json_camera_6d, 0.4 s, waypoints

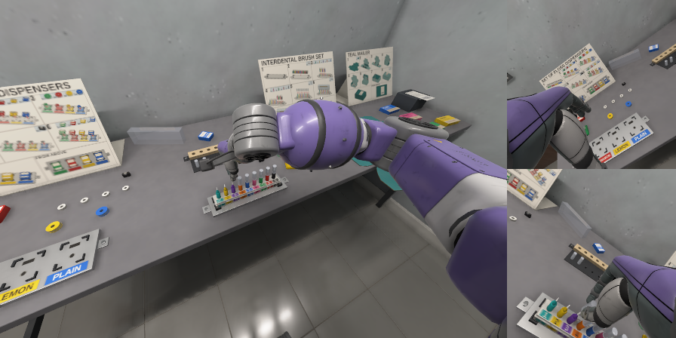R -60 13 458, -2 68 73, -42 -67 61, 0, tips 15 36 124, 16 58 125, 6 45 64, -11 43 56. L -439 80 87, 0 71 70, 43 63 -64, 96, tips 15 12 123, 21 -106 124, 4 -106 125, -13 -107 122. Base. Head -25 45. Camera 440, 0 -71 -70
{"right": {"position": [-0.060, 0.013, 0.458], "rotation": [-0.905, 0.297, -0.304, -0.424, -0.672, 0.607], "gripper": 0.000, "thumb": [0.015, 0.036, 0.124], "index": [0.016, 0.058, 0.125], "middle": [0.006, 0.045, 0.064], "ring": [-0.011, 0.043, 0.056]}, "left": {"position": [-0.439, 0.080, 0.087], "rotation": [0.903, -0.302, 0.306, 0.430, 0.634, -0.643], "gripper": 0.096, "thumb": [0.015, 0.012, 0.123], "index": [0.021, -0.106, 0.124], "middle": [0.004, -0.106, 0.125], "ring": [-0.013, -0.107, 0.122]}, "base": [0.000, 0.000, 0.000], "head": [-0.445, 0.778]}

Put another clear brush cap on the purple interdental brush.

{"right": {"position": [-0.061, 0.019, 0.462], "rotation": [-0.905, 0.309, -0.292, -0.426, -0.652, 0.628], "gripper": 0.000, "thumb": [0.016, 0.040, 0.123], "index": [0.016, 0.054, 0.124], "middle": [0.006, 0.045, 0.067], "ring": [-0.010, 0.042, 0.059]}, "left": {"position": [-0.439, 0.080, 0.087], "rotation": [0.903, -0.302, 0.306, 0.430, 0.634, -0.643], "gripper": 0.096, "thumb": [0.015, 0.012, 0.123], "index": [0.021, -0.106, 0.124], "middle": [0.004, -0.106, 0.125], "ring": [-0.013, -0.107, 0.122]}, "base": [0.000, 0.000, 0.000], "head": [-0.443, 0.777]}
